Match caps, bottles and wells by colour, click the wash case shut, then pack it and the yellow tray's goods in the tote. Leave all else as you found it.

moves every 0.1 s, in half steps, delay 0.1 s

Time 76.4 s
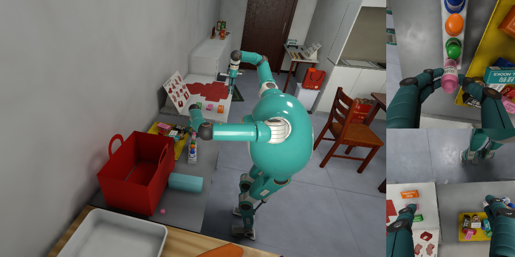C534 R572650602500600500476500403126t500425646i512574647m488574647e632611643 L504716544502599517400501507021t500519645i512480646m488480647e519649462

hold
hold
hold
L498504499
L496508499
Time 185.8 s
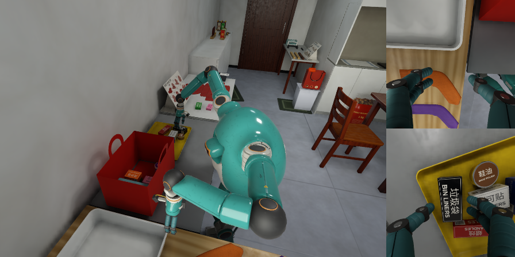C534 R479730597500600500452500413061t500460646i512538647m488539647e533618594 L485689366500600500525500597067t500543646i512458647m488458647e546617325

hold
hold
R500516500t500503500i500498500m500498500
R500532500t500506499i500495499m500495499
R500536500501498498500t500502500i500498500m500498500
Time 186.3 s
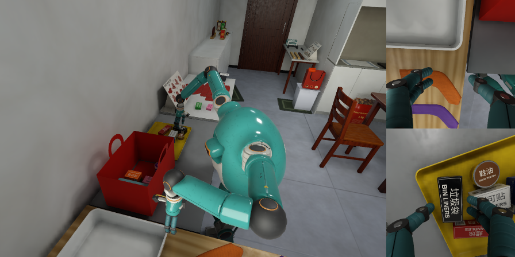C534 R479731597500600500452500413061t500461646i512538647m488538647e532619594 L485688366500600500525500597067t500543646i512458647m488458647e546617325

R500528500t500499500i500501500
R500516500500500500500i500502500
Ri500501500m500501500
hold
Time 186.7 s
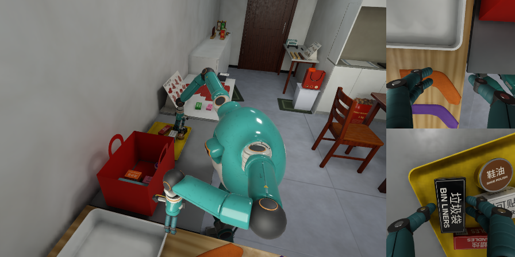C534 R479737597500600500452500412057t500462645i512537647m488536647e528621594 L485689366500600500525500597067t500543646i512458647m488458647e546617325

hold
Rt500505500i500495500m500495500
hold
Rt500505500i500495500m500495500
Rt500505500i500495500m500495500
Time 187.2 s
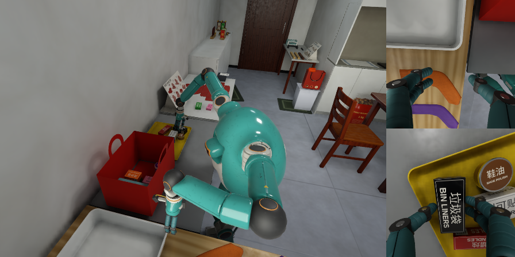C534 R479737597500600500452500412052t500465646i512534647m488534647e528621594 L485689366500600500525500597067t500543646i512458647m488458647e546617325

Rt500505500i500495500m500495500
Rt500502500i500499500m500499500
Rt500505499i500496499m500497499
Rt500509498i500494499m500494499
R500492500t500510497i500492498m500492498
R500480500t500511497i500491498m500491498
R496462489500504500500
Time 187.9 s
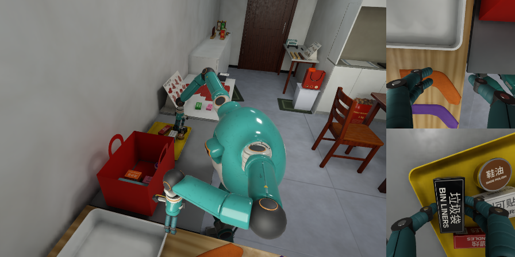C534 R479736597500600500452500412045t500469645i512531647m488531646e528621594 L485689366500600500525500597067t500543646i512458647m488458647e546617325

R487442472500514500500t500510498
R479428455500524500500
R474424443500530500500
R469422437500532500500
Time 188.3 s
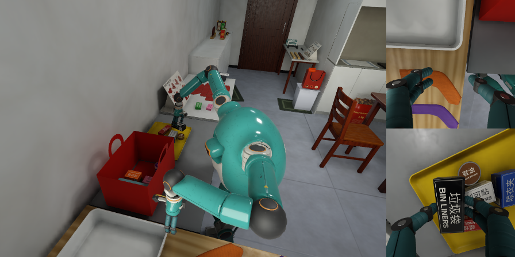C534 R476723590500600500441500419045t500469645i512531647m488531646e533617594 L485688366500600500525500597067t500543646i512458647m488458647e546617325

R468422434498534499500
R468424431498534499500
R468426431500534500500
R469428429500534500500
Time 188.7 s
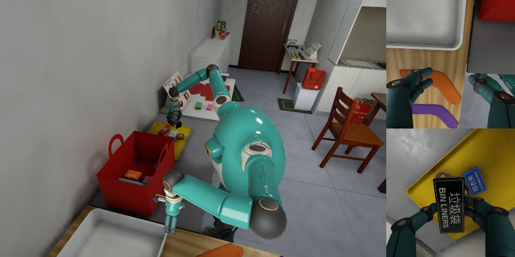C534 R468706575500600500422500437045t500469645i512531647m488531646e534615593 L485689366500600500525500597067t500543646i512458647m488458647e546617325

R469430427498534499500
R469432424498534499500
R468434421500532500500
R468438418500530500500
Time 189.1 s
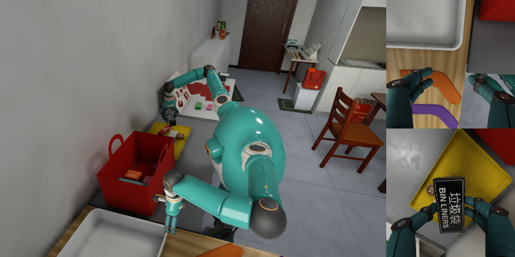C534 R461690559500600500409500459045t500469645i512531647m488531646e528616592 L485689366500600500525500597067t500543646i512458647m488458647e546617325

R469442417499530502500
R471444415499530502500e437494473
R472448413498528499500e429494467
R470450409500526500500e427492460
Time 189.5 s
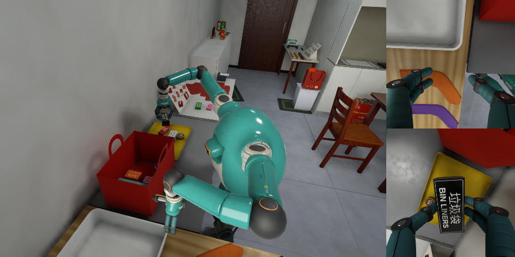C534 R454677540500600500402500480045t500469645i512531647m488531646e515617588 L485688366500600500525500597067t500543646i512458647m488458647e546617325

R472456406500524500500
R472458406500524500500
R472462403498524499500
R471472402499522502500
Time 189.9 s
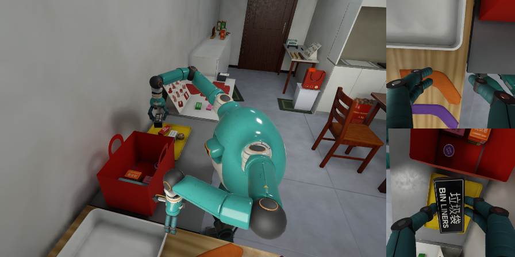C534 R449669522500600500400500497045t500469645i512531647m488531646e498615578 L485688366500600500525500597067t500543646i512458647m488458647e546617325

R469482401499524502500
R465504406500524500500
R463530412500520500500e447504429
R465558428499516502500
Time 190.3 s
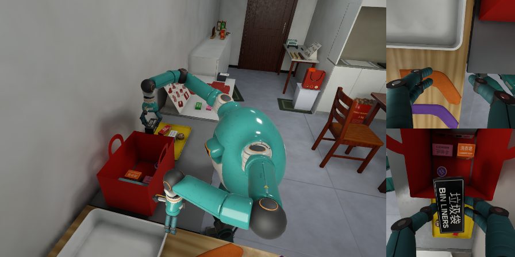C534 R441666498500600500401500516045t500469645i512531647m488531646e483614562 L485689366500600500525500597067t500543646i512458647m488458647e546617325

R469580452499512502500
R474598474500510500500
R478602490
R481604498e488544493
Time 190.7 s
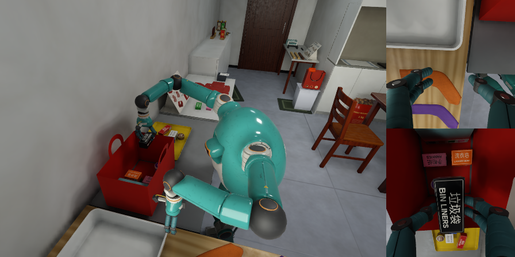C534 R434685488500600500403500525045t500469645i512531647m488531646e475621552 L485689366500600500525500597067t500543646i512458647m488458647e546617325

R483606505499500502500e491544495
R484604508e491548495
R485606509e491554493
R484604508e490554490
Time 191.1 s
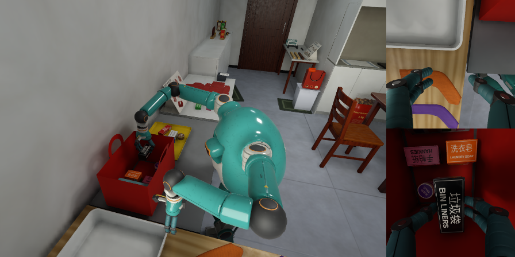C534 R431709489500600500403500525045t500469645i512531647m488531646e472631550 L485689366500600500525500597067t500543646i512458647m488458647e546617325

R485604506e491554485
R488598506e494552485
R489574504
R495558503
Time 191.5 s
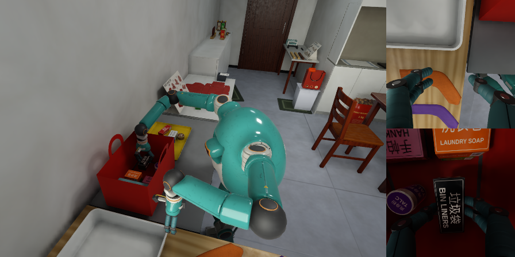C534 R428730490500600500403500525045t500469645i512531647m488531646e470643547 L485688366500600500525500597067t500543646i512458647m488458647e546617325

R499542502
R500524500
hold
hold
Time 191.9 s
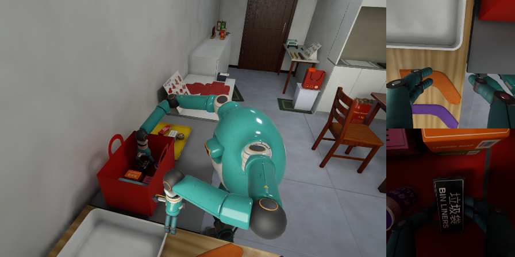C534 R427739491500600500403500525045t500469645i512531647m488531646e470649545 L485689366500600500525500597067t500543646i512458647m488458647e546617325

hold
R500502500
R500506500
R500510500
R500498500
R500498500
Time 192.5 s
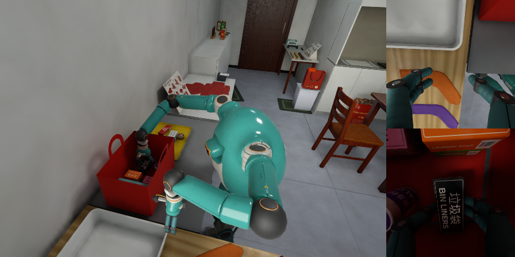C534 R427739491500600500403500525045t500469645i512530646m488530646e470650545 L485688366500600500525500597067t500543646i512458647m488458647e546617325

hold
hold
hold
hold
Rt500506499i500496500m500496500
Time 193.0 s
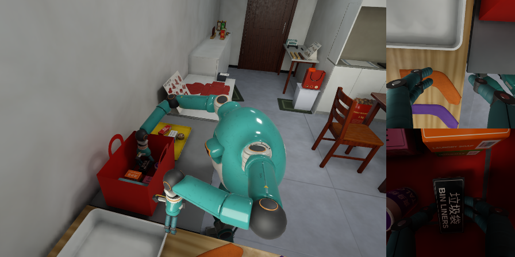C534 R427739491500600500403500525045t500468645i512530646m488530646e470649545 L485689366500600500525500597067t500543646i512458647m488458647e546617325

Rt500501500i500499500m500499500
R500498500t500499500i500501500m500501500
Rt500497500i500502500m500502500
Rt500497500i500503500m500503500
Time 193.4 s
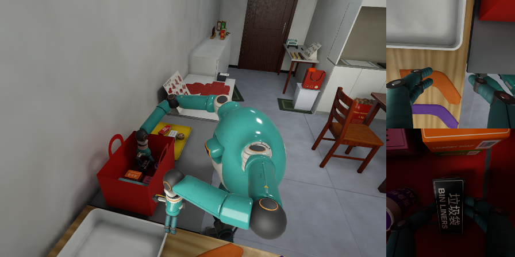C534 R427739491500600500403500525048t500467646i512532647m488532647e470649545 L485689366500600500525500597067t500543646i512458647m488458647e546617325

Rt500494500i500506500m500506500
hold
hold
hold
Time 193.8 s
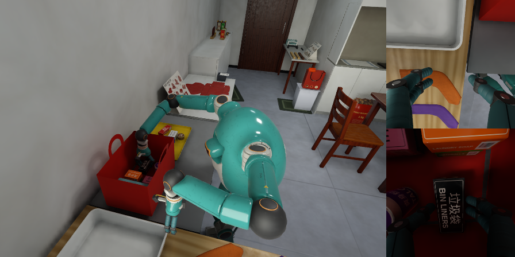C534 R427738491500600500403500525059t500461646i512537647m488537647e470649545 L485689366500600500525500597067t500543646i512458647m488458647e546617325

Rm500501500
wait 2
R502486501t500493500i500508500m500508500
R502468501t500484500i500516500m500516500
R505442504t500481500i500520500m500519500
